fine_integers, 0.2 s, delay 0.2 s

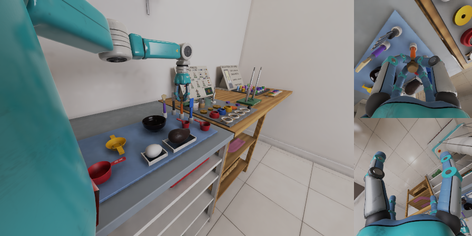R 410 -388 351, 0 0 -100, 1 100 0, 126, tips 0 -73 123, 72 0 123, 0 72 123, -72 0 123. L 545 516 122, 0 0 -100, 100 3 0, 18, tips 0 14 123, 15 0 123, 0 -18 123, -16 0 123. Base. Head 50 25. Camera 136 70 291, 58 69 -42, 76 -64 0
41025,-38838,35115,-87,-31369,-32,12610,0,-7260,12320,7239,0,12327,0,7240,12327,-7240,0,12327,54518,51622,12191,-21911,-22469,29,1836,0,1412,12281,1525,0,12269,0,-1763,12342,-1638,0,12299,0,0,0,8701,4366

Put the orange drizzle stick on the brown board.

41018,-38835,35122,-88,-31368,-31,12610,0,-7253,12323,7235,0,12329,0,7235,12329,-7235,0,12329,53303,52146,16518,-21704,-22639,-82,351,0,250,11715,-50,0,11488,0,58,11449,64,0,11384,24,0,-1,8694,4366
